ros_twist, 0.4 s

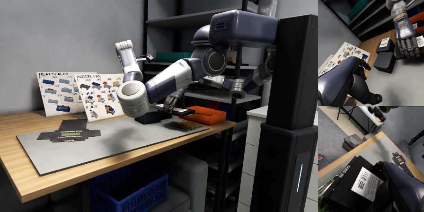R 454 81 98, 0 2 -100, -41 91 2, 96, tips 15 -25 116, 21 120 116, 4 118 118, -12 120 113, -28 112 96. L 469 326 221, 14 -10 -99, -80 57 -17, 50, tips 15 -2 125, 15 -92 126, 6 -44 74, -10 -41 66, -22 -39 59. Base. Camera -525 741 363, 86 -48 -20, -48 -88 4

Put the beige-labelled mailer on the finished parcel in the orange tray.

right_twist: {linear: {x: 0.083, y: -0.211, z: 0.010}, angular: {x: -0.01, y: 0.03, z: -0.12}}
right_gripper: {position: 0.096}
right_thumb: {thumb_x: 0.000, thumb_y: 0.000, thumb_z: 0.000}
right_index: {index_x: 0.000, index_y: 0.000, index_z: 0.000}
right_middle: {middle_x: 0.000, middle_y: 0.000, middle_z: 0.000}
right_ring: {ring_x: 0.000, ring_y: 0.000, ring_z: 0.000}
right_little: {little_x: 0.000, little_y: 0.000, little_z: 0.000}
left_twist: {linear: {x: 0.000, y: 0.000, z: 0.000}, angular: {x: 0.00, y: 0.00, z: 0.00}}
left_gripper: {position: 0.050}
left_thumb: {thumb_x: 0.000, thumb_y: 0.000, thumb_z: 0.000}
left_index: {index_x: 0.000, index_y: 0.000, index_z: 0.000}
left_middle: {middle_x: 0.000, middle_y: 0.000, middle_z: 0.000}
left_ring: {ring_x: 0.000, ring_y: 0.000, ring_z: 0.000}
left_little: {little_x: 0.000, little_y: 0.000, little_z: 0.000}
cmd_vel: {linear: {x: 0.000, y: 0.000}, angular: {z: 0.000}}
